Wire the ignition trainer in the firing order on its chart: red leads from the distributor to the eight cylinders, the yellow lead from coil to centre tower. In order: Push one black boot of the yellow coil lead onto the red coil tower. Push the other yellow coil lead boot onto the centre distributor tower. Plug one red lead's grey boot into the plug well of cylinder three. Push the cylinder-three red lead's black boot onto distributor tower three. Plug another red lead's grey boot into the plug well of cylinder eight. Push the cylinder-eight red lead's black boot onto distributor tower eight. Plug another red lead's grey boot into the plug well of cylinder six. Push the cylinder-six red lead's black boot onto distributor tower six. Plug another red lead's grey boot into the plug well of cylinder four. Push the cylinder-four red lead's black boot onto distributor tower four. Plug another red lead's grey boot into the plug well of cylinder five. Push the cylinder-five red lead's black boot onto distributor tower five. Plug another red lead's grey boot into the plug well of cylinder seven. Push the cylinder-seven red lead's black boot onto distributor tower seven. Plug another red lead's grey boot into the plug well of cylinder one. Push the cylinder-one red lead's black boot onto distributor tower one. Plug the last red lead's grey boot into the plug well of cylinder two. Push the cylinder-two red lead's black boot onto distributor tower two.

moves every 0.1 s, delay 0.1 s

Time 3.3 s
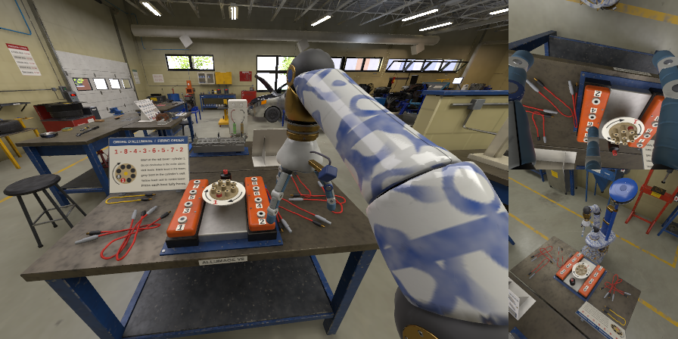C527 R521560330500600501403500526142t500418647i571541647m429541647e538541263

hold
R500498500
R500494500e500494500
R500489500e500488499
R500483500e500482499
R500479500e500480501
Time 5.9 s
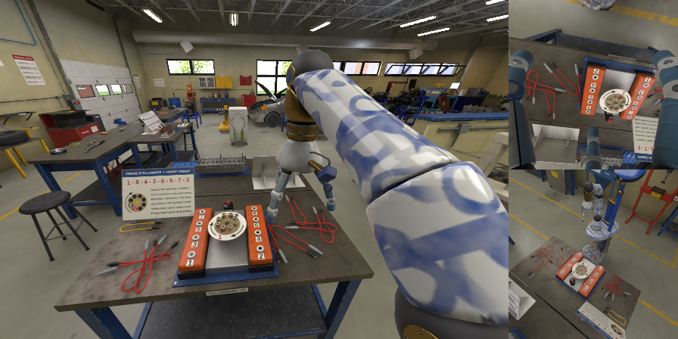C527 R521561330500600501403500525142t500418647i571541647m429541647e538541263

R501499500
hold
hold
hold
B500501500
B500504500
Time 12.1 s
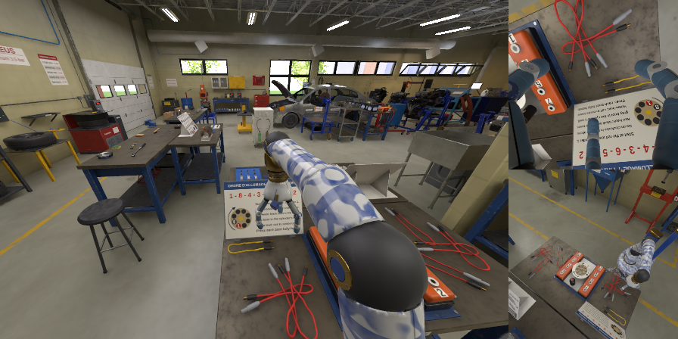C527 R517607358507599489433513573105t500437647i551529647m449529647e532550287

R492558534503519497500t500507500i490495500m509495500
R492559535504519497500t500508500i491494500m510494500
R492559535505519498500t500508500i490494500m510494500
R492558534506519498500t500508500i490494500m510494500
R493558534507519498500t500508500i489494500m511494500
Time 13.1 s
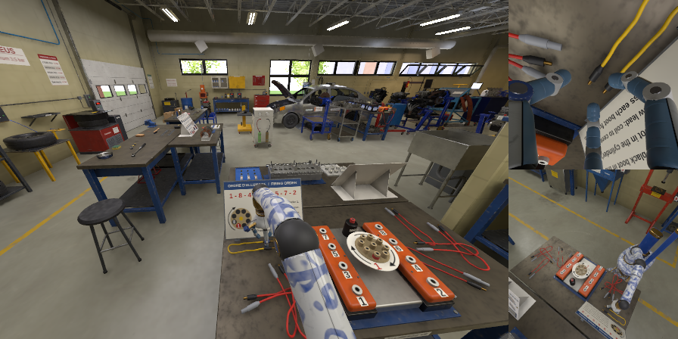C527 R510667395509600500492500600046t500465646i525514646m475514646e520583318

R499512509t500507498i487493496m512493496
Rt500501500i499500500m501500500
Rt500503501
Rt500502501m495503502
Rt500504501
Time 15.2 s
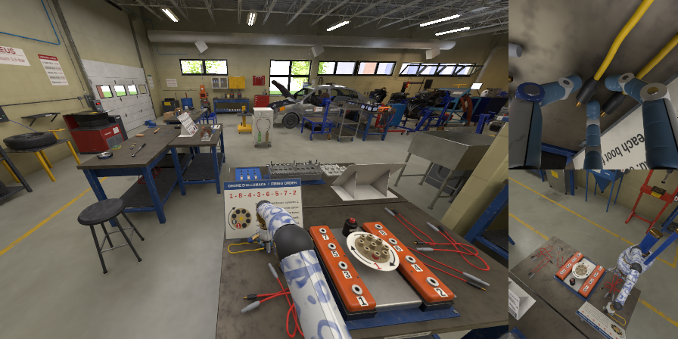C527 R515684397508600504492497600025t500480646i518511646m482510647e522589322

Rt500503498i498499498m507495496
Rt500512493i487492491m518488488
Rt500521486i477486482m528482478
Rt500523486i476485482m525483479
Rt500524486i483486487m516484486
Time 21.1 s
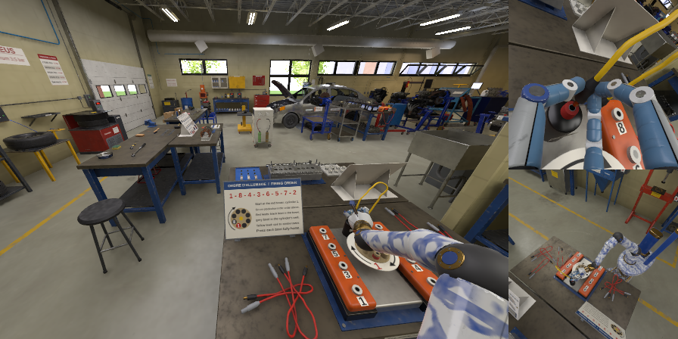C527 R622640409541527587591495458010t500480646i508506643m493506643e590571293

hold
hold
hold
R499502499500500499500
R499505498501500498500
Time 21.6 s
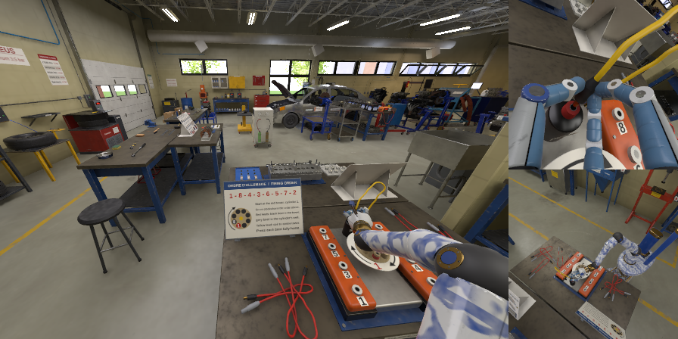C527 R622640409541527587591495458010t500480646i508506643m493506643e590571293

R499506498501500498500
R499508499t500526485i496485494m502485495
R500508499t500528483i493483492m504483493
R500508499t500530481i490482489m505481491
Rm504481492
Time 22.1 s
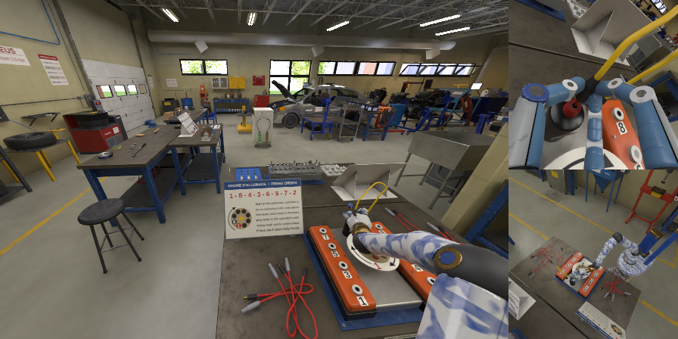C527 R622641409542525587591494458010t500480646i509506643m495506643e591572294

Ri491482489m503481492
Ri492482490
Rm502481492
R501506500
R501503500m501481493
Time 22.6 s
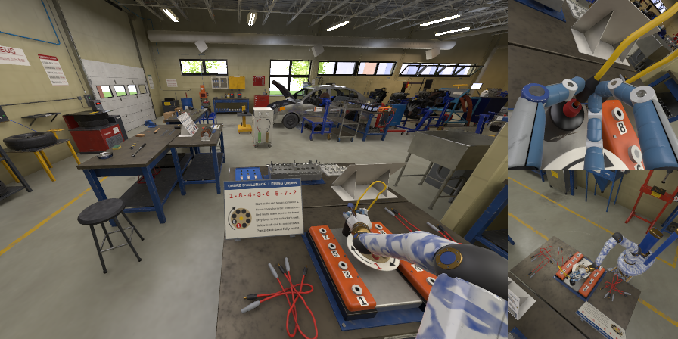C527 R622641409542525587591494458009t500480646i509506643m495506643e591572294

R501501500
R501499500
R500498499
hold
R500499500t501526485i497485494m501484495
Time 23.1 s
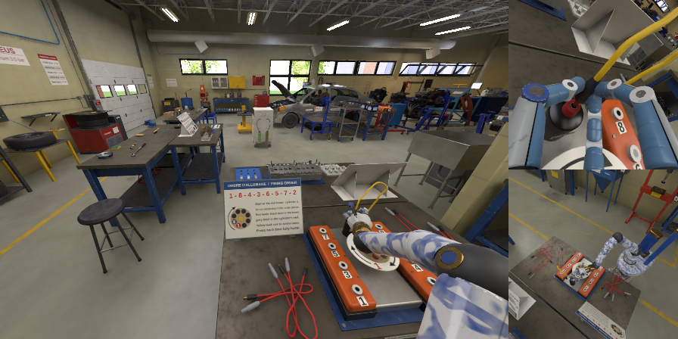C527 R622640408542526587591494458009t500480646i508506642m494506643e590571293

Rt500522488i500487496m499486497
hold
Ri499487496
R499501499t500525486
R499503499500500501500
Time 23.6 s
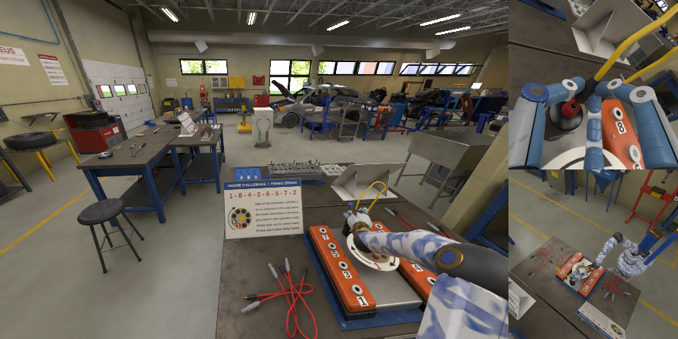C527 R622640409542526587591494458010t500480646i509506643m494506644e590571293

R499504499499500502500
R499505499
R499505499i497486495m500485496
R500505500500500500500t500527484i494485493m502483494
R500504500t501529482i492483490m505482492
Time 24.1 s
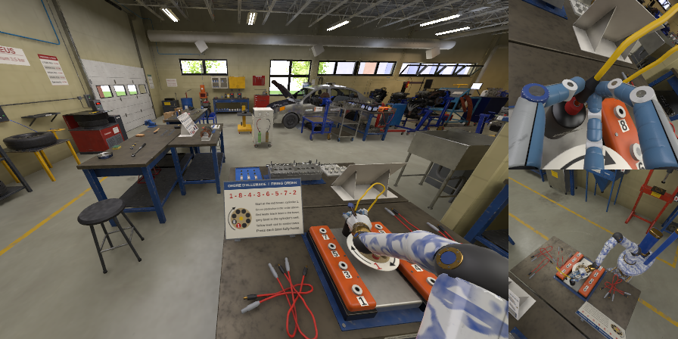C527 R621642409542527587591495458010t500480646i509506643m494506643e591572293

Ri490482489m505481491
Ri491482490
Rm503481492
R500504499
R499504497t501530481i493482490m502481492
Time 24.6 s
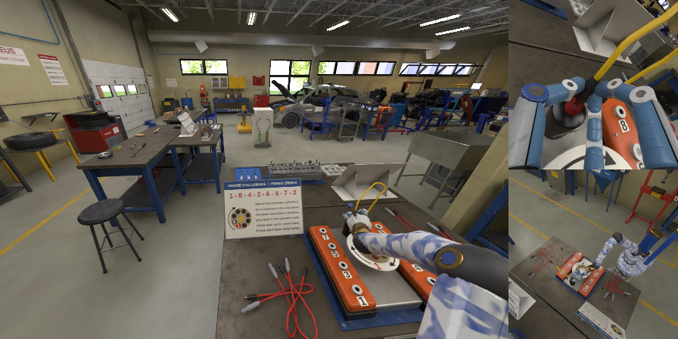C527 R621642408542526587591495458009t500480646i509506643m494505643e591572293

R499504496
R500506496
R501508496498500500500
R502508497495500502500
R502510498494500503500
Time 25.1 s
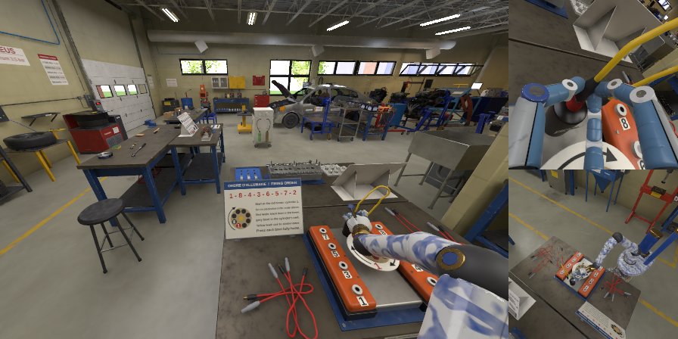C527 R621643407541527587591495458009t500480646i508506642m494505643e591572293

R502513498495500502500t501530481i494482492m502481493
R502515497t500526486i481488485m520486482
R502515498
R502513498
hold
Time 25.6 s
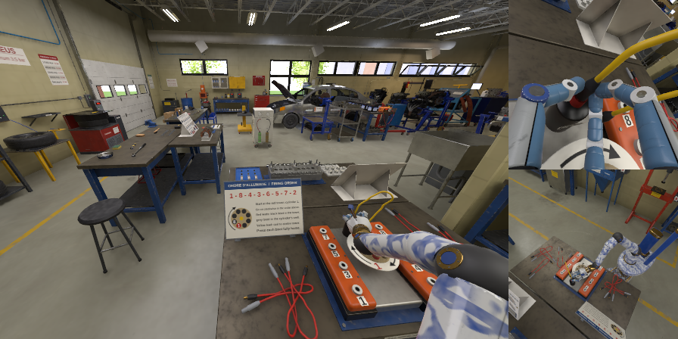C527 R621645407541531586591495459009t500480646i508506641m496506642e591572294

hold
hold
R503508499t500523488i484489488m516488486
R502507499t500510496i493495496m507495495
R502505499t500499500i500500501m499500500
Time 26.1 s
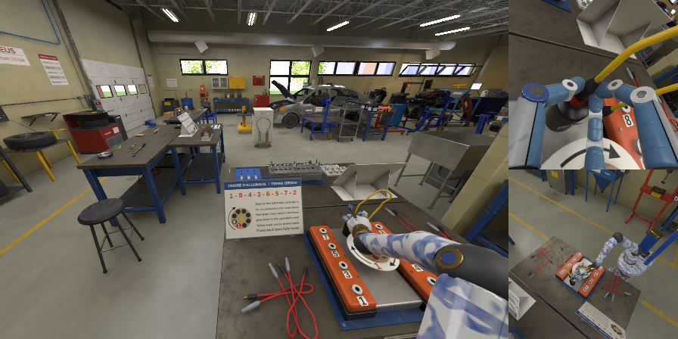C527 R621645407540531586591496459009t500480646i508507642m496506643e591571293

R502504499t500499500i501500500m499501500
R501502500t500499500i501501500m498501500
R500499501t500499499i501501499m498501500
R500497500
R499496498500500500500i501500500
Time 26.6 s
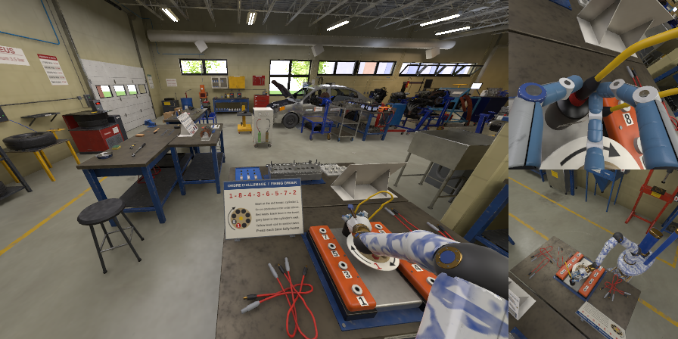C527 R621645407541533585591495459015t500476646i510508642m494507643e590571293

R497494493501500500500
R495491489502500500500t500501500i502500501m497501501
R492485484i505502503m491503503
R490479479t500501501i507502504m490503503
R489476477i507502503m491503502
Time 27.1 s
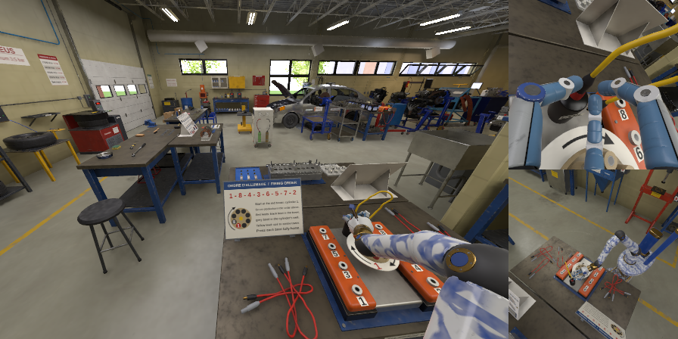C527 R617638400541531586591496459021t500477646i514509644m487509645e587564287

R490477477i505502502m494502501
R490477478
R490478479
R494486486m499500501
R498495495
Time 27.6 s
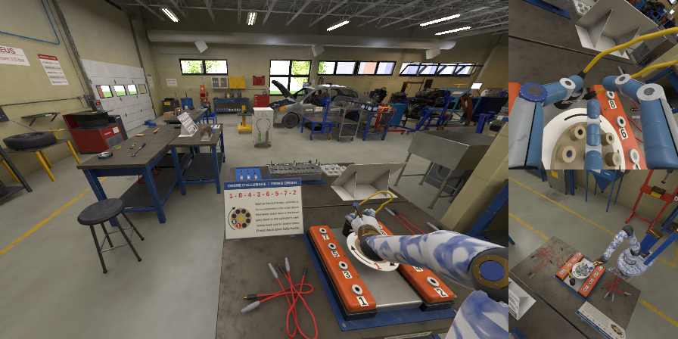C527 R613628389541531586591496459029t500477647i519511646m481511646e579553277

hold
hold
R512504507495500498500t500498500i503502501m498501500
R526509514489500497500t500496500i505503501m496502500
R534514515483498501500
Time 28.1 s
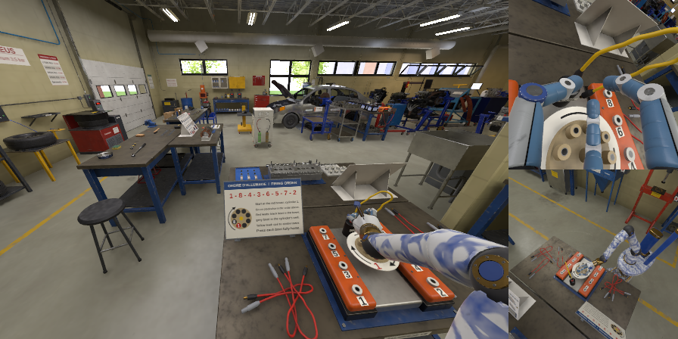C527 R618630392541536583591491459033t500476647i521512647m479512647e579555279

R535517510479495507500
R534517503479489513500
R532518499483484517500
R532521495490480518500
R529523496496476517500
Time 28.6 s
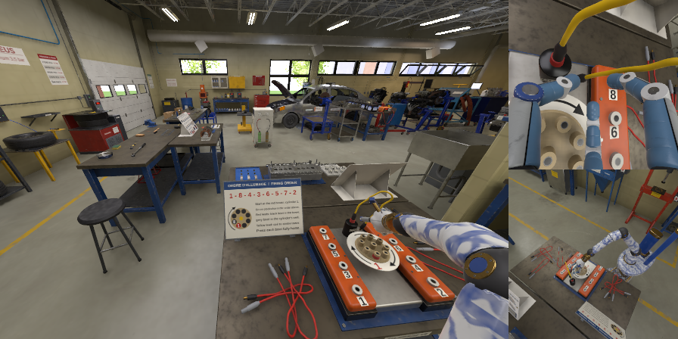C527 R634641394513567573598501482038t500473647i524514647m477513647e593566282

R522526502502474513500
R515528508505476509500
R508520507505485505500
hold
R500500500
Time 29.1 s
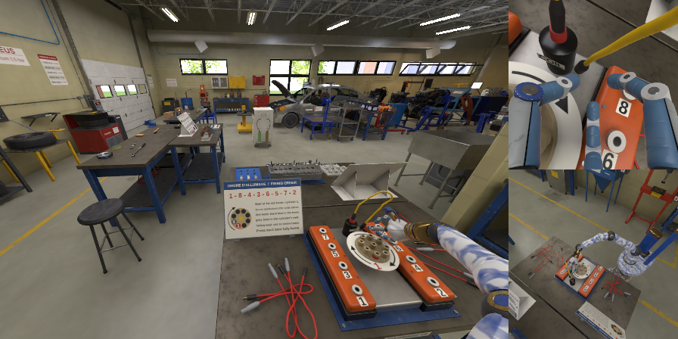C527 R640651396480564574598515514038t500473647i524514647m476513647e611590283

hold
R500501501500499500500t500498500i501500500m498501500
R496501505502493498500t500495500i504502500m496503500
R492502510504488495500
R491504513504487494500
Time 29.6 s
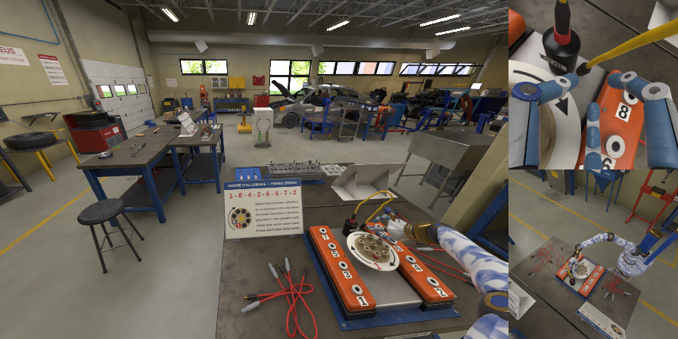C527 R638651398475563574597511523045t500469647i526515647m474515647e612594285

R491505513504489495500
R492508513502494497500
R494509513501498499500
R497506508
hold
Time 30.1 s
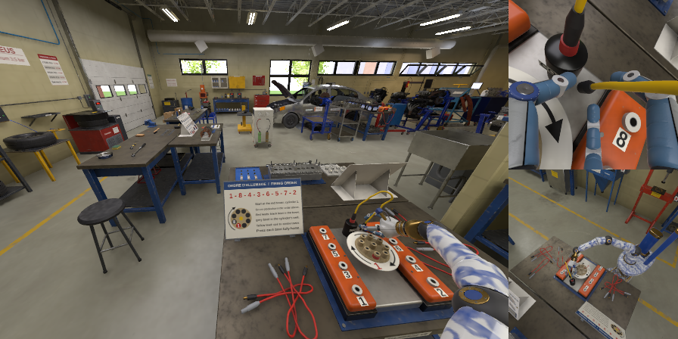C527 R635655404470562573594506534048t500468647i528516647m473516647e611601291

R500500500
hold
hold
hold
Rt500506500i494496500m505496500
R500499499t500512500i489494500m510494500
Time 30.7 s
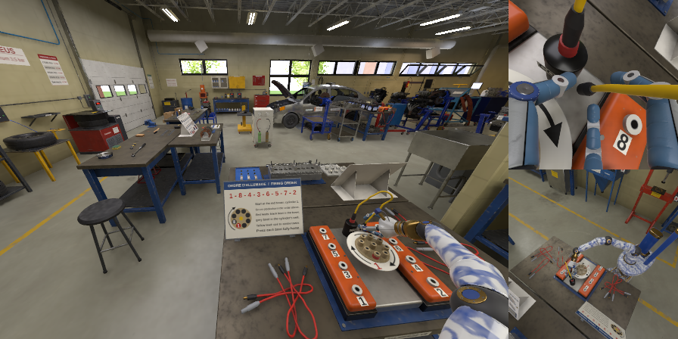C527 R635655404470562573594506533046t500470647i527515647m473516647e611601291

Rt500513500i488493500m511493500
Rt500513499i488493499m512493499
Rt500504499i495497498m505497498
Rt500511495i485492492m514492492
Rt500519490i476486484m524487484
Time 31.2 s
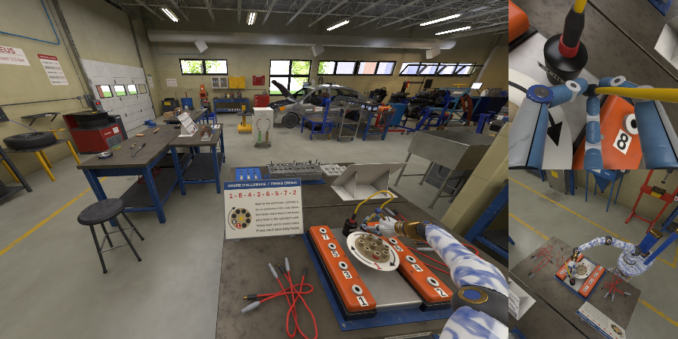C527 R635655404470562573594506533016t500484646i513508646m486508646e611600291

Rt500525485i471483478m529483479
Rt500523486i474484480m527484480
Ri475484479m527485479
R500499499i476484480m527485479
hold
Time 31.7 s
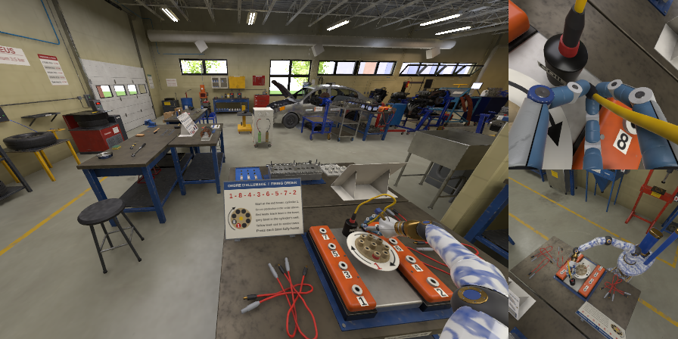C527 R635655404470562573594506533008t500487645i508507643m489506645e611600291

hold
R500499500
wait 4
R500500499t500520488i479485483m524487481
Rt500508495i491492493m512494492
Rt500490500i510503501m493505500
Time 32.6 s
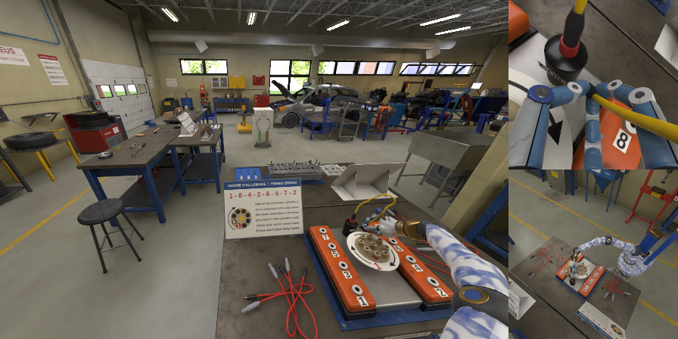C527 R635654404470562573594506533008t500487645i507507643m489506644e611600290

Rt500482502i520509503m484510502
Rt500481502i521511503m482512503
Rt500488501i514508502m486508502
Rt500496500i506503501m495503501
Rt500501500i501500500
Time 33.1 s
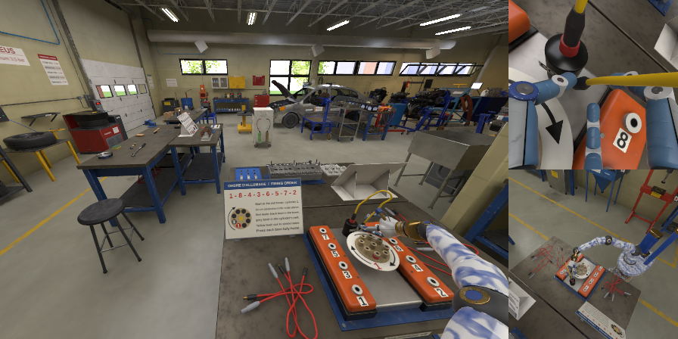C527 R635654403470562573594506533049t500467646i528516646m472516646e611600290

hold
R500500499
hold
R501500499
R501499498
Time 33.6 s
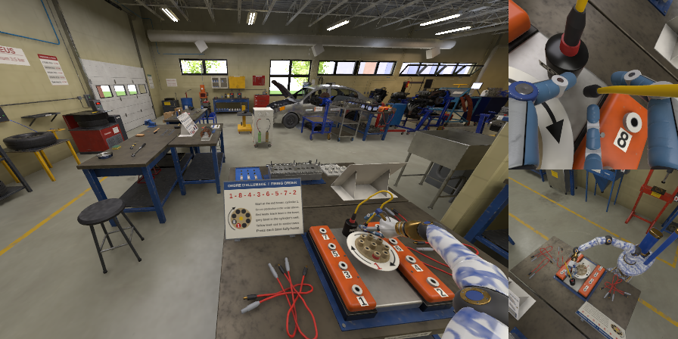C527 R635654403470562573594506533048t500468646i528516646m472516647e611600290

R502497496
R503493493
R505488487
R507484483
R507482481501500500500
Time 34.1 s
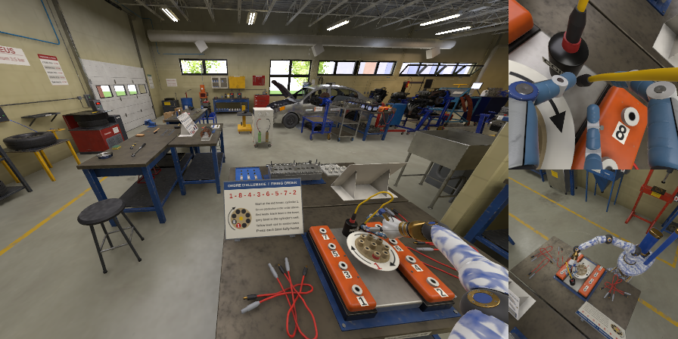C527 R637651399471562573594505533048t500468646i528516646m472516647e612596285

R506484483
R504491490
hold
hold
hold
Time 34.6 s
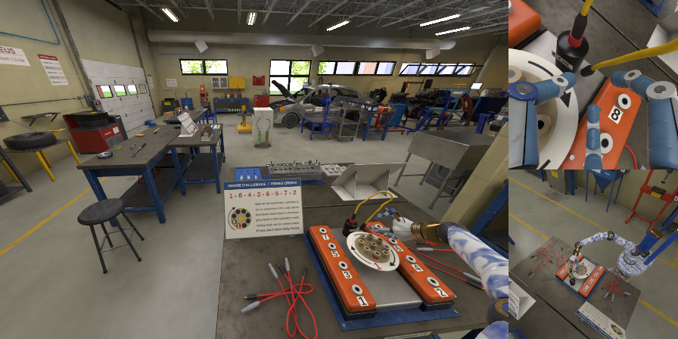C527 R639646394471561574594505533048t500468646i528516646m472516647e613592281

R496508509
R493516518
R492518520499500500500
R494515517
R495511514
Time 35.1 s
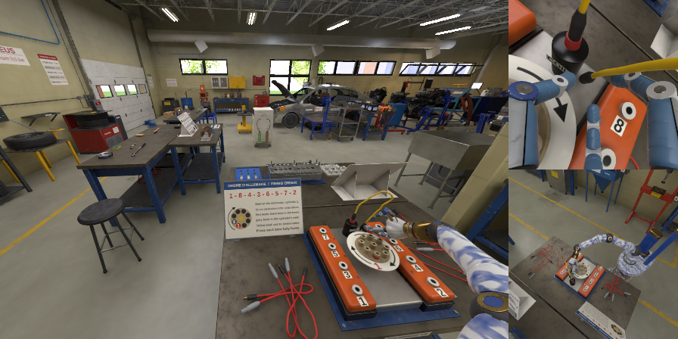C527 R636652400470562573594506534048t500468646i528516646m472516647e612598288

R495510512
R497505507
R499502502
hold
hold
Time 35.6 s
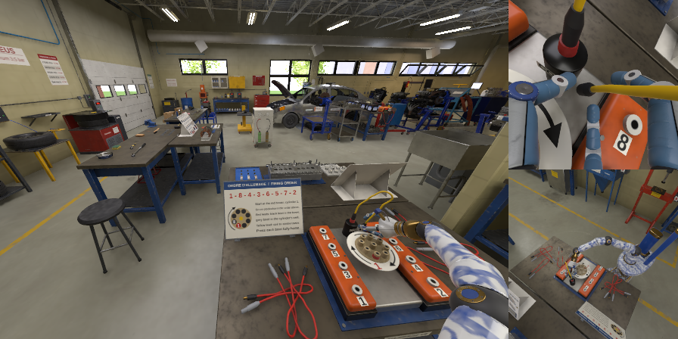C527 R635655404470561573594506533048t500468646i528516646m472516647e611601291

R500497498
R500496497501500499500
hold
hold
R500499501
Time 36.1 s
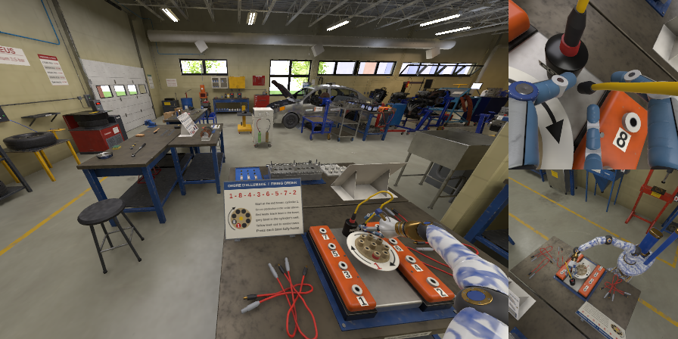C527 R635654403471561574594504533048t500468646i528516646m472516647e611599290

hold
Rt500502500i498499500m503498500
Rt500508500i493496500m508496500
R500501500t500512500i490495500m511494500
Rt500512500i490495500m511494500
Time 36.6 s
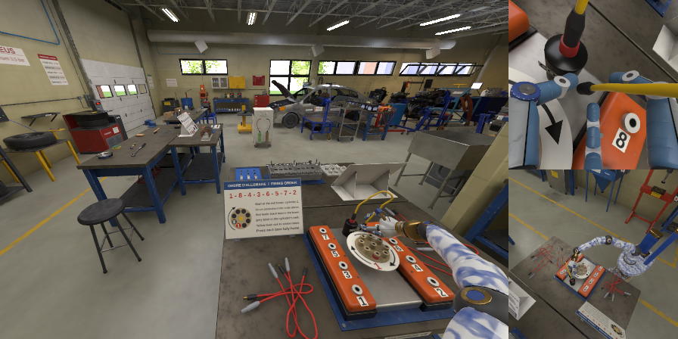C527 R635654404471561574594504533039t500473647i525514646m476514647e611599290

R500501500t500512500i490494500m511493500
Rt500505500i490494500m505497499
R500501501t500505500i496497500m505497499
R500501501t500505498i495497497m507496497
Rt500516492i483490489m519489489
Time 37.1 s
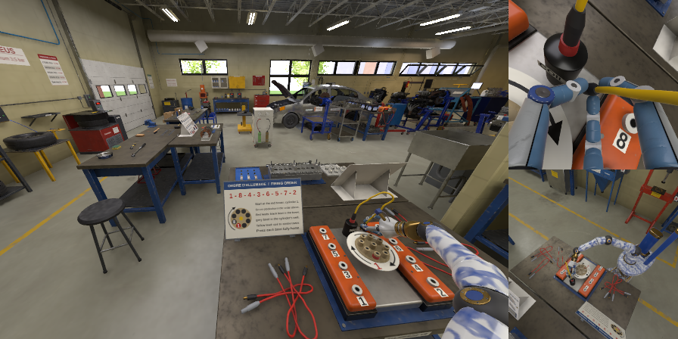C527 R635655404471561574594504533015t500485647i514508647m487508647e611600290

R500501500t500523486i473485480m528484479
Rt500518491i480488487m521487486
Rt500515492i483490489m519489487
Rt500515492
hold
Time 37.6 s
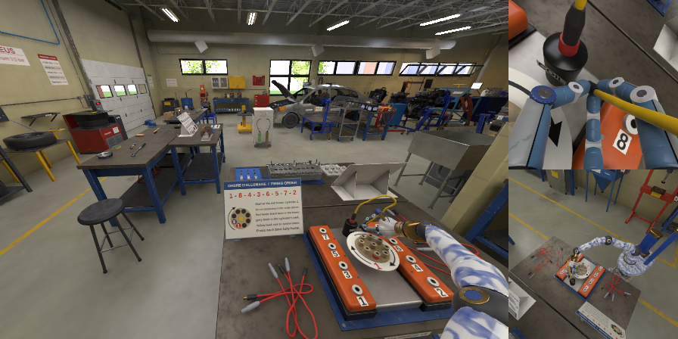C527 R635655404471561574594504533010t500487646i511507645m490506646e611600290

R500492499499500499500
R501478498497500497500
R500467495495500496500
R498464492494500495500
R494466487493500495500
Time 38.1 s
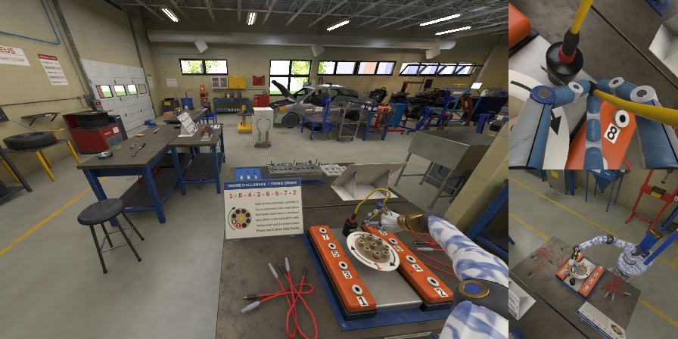C527 R635644402475567570594501533009t500487646i511507645m490506646e607591290

R490467480491500494500i483490490m520488487
R488470474490500493500t500517490i480489487m522487484
R487472472491500493500t500519489i478487485m524486482
R487478471491500493500t500520488i477487484m525485481
R487487470491499493500i478487484
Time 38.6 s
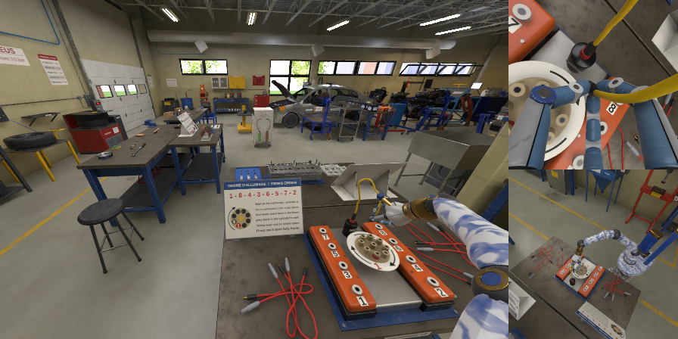C527 R630631390483578560594495533009t500487646i511506644m490506646e600575285

R487496469492499494500
R488502468492500495500
R489506471493500496500
R492509478494500496500
R495512486e497494493
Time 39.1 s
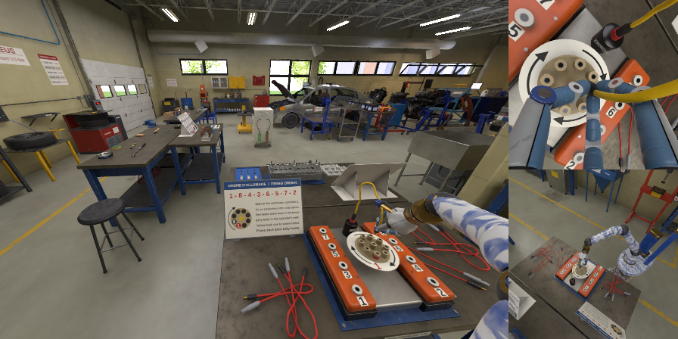C527 R624631374492587549594490534009t500488646i510506644m490506646e589559275

R497515494498499499500t500517490i481489487m522487484
R499513498t500515492i484490490m520489487
Rt500514493i485491491m518490488
hold
hold
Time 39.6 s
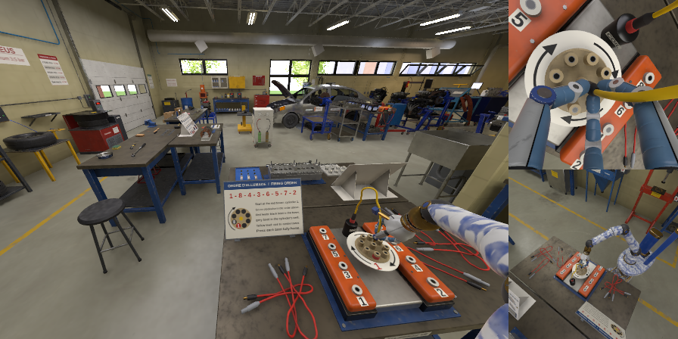C527 R623636372493588547593489535010t500487646i511507645m489506646e590559274

hold
Ri485490490m518490489
Rt500514493i485490491
R501502499m517490490
R502505499502500501500i485490491
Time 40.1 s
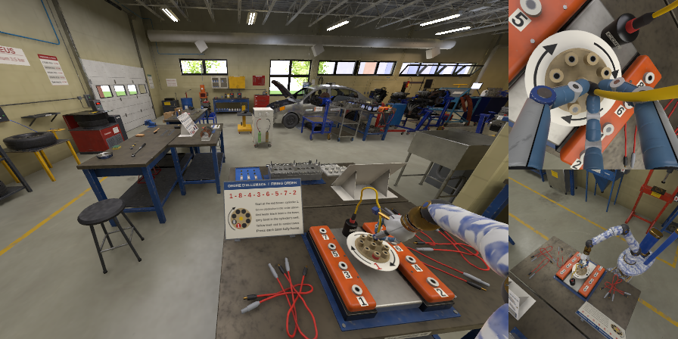C527 R623637372493588547593489535011t500486647i512508646m489506646e590559274

R502507499
R501507499501500501500m516490490
R499506500t500513493i486490491m516491490
R499506500
R500505500i486491492
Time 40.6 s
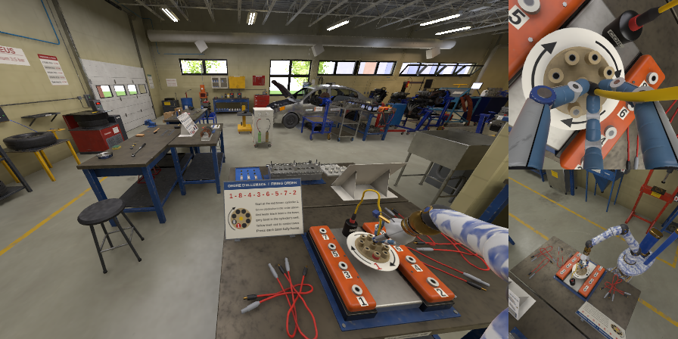C527 R624640372491587548593490534012t500486647i512508646m489506646e592560274

Rt500514493i485490491m517490489
Rt500516491i482488488m519489487
Rt500518490i479487486m522487485
Rt500519489i478486485m523487483
R500503500m523486483
R500506500t500519489
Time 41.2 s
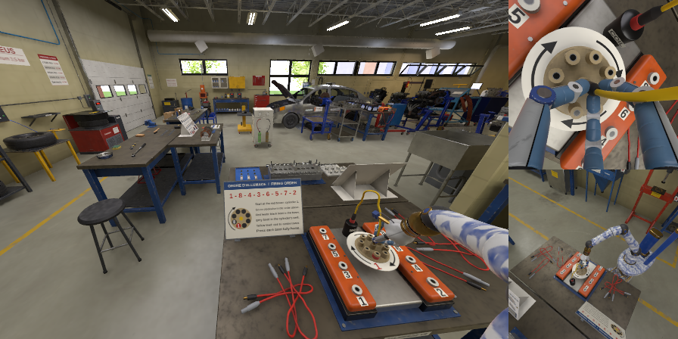C527 R624640372491587548593490534011t500487646i512509646m489506646e592561274

R500508500t500520489i478486484m524486483
R500509501
R500510501
R500512501
R500513501i476485483m524485482
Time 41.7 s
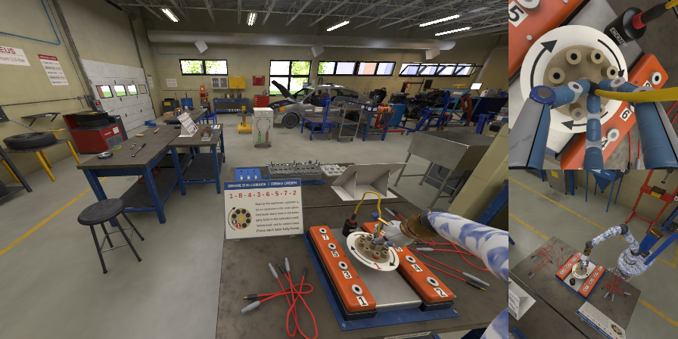C527 R624643372492587549593490534011t500487646i512509645m490507646e593561275

Rt500520488
Rt500521488i475484483m525485482
Ri475484482m525485481
Rt500522487i474484481m526484480
R500508501t500520488i476485483m524485482
R500507501t500509494i487491491m512492491
R500506501t500495499i501499499m496501499
R500504501t500489501i508503501m489505501
R500502500t500489502i508504502m488506502
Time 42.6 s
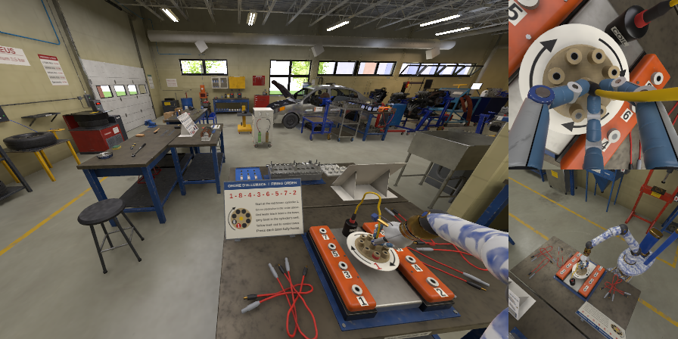C527 R624644372492587549593490534014t500485645i514509645m489507644e593562275

R499499500t500491502i508503502m490505502
R500495499t500497501i506502501m496502501
R500492498t500501500
R501488494t500501500i502501500
R502482487m501500500
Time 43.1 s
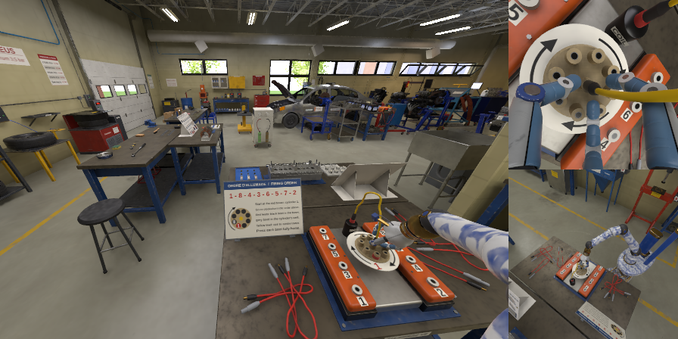C527 R624642371491587549593490534035t500476647i524513647m479512647e591560273

R503477480i499500500
R504474476i498499500
R505473475i496497499
R504473474500500500500
R503479479
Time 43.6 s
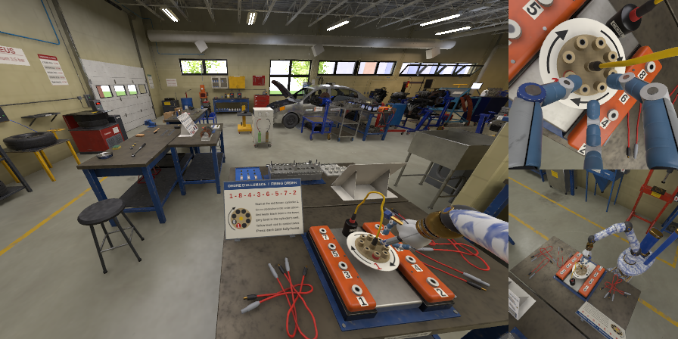C527 R626629360492587549593489534033t500476647i522513647m479512647e585553264

R502489489
hold
hold
hold
B499501500
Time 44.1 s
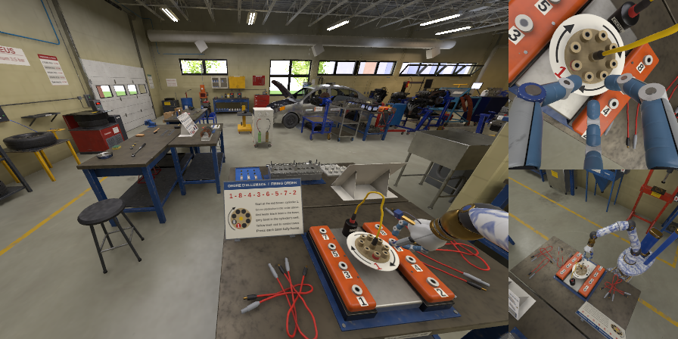C527 R626625356492587549593490534032t500476647i521512647m479512647e584552262

B497506500
B495512500
B492519500
B489525499
B486531499
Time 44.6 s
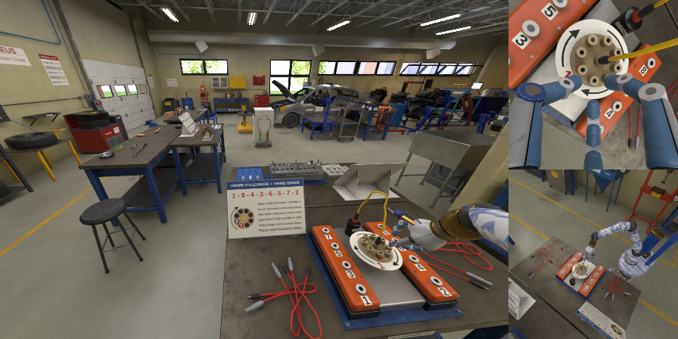C527 R626625356492587548593490534032t500476647i521512647m479512647e584552262

B483536499
B481540499
B481543499
B480545499
B479546499
